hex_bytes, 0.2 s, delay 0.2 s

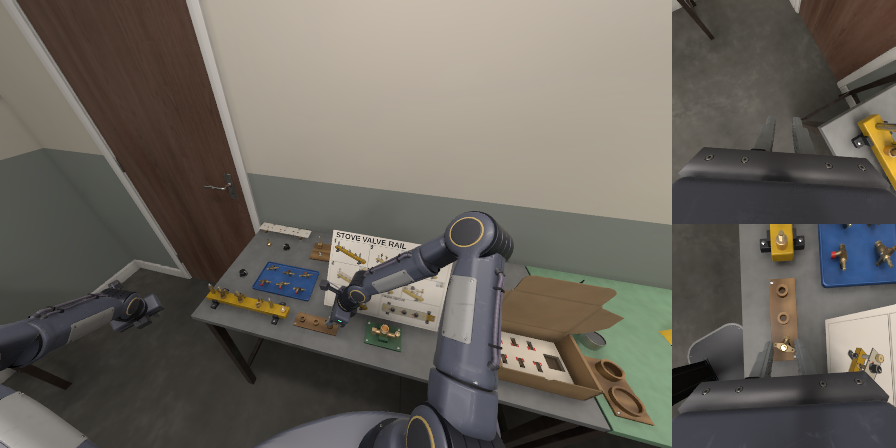R -18 728 398, -41 91 9, 21 0 98, 30. L -614 706 386, -30 90 33, 74 -1 68, 24. Base. Head -13 39. Camera 799, 0 63 78, 100 0 0

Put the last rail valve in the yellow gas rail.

800800800800800800FD2800800800800800800C90800800800800800
